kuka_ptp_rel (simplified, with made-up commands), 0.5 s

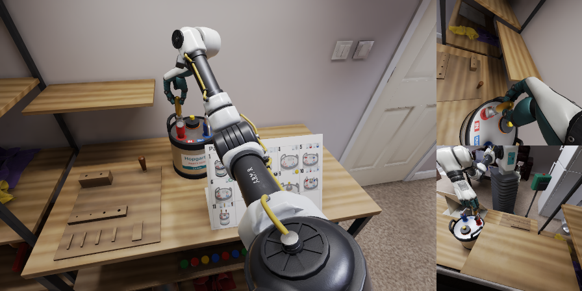R joints 60 47 67 48 -97 -24, 541 -563 352, 0 0 -100, 99 16 0, 14, tips 13 32 124, 24 61 125, 6 63 125, -10 41 58, -21 40 53. Torso joints 366. Base. Head -56 38. Camera 52 -78 699, 42 -65 -63, -83 -56 2

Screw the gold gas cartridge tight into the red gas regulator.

PTP_REL {A1 -1.83, A2 -11.95, A3 4.99, A4 -42.96, A5 -4.87, A6 46.92}
GRIP(0.5)
SET_thumb({thumb_x 0.8, thumb_y 2.8, thumb_z -0.5})
SET_index({index_x -0.2, index_y -1.1, index_z -0.1})
SET_middle({middle_x 0.1, middle_y -1.0, middle_z -0.7})
SET_ring({ring_x -0.4, ring_y 0.9, ring_z -0.9})
SET_little({little_x -0.3, little_y 0.8, little_z -1.7})
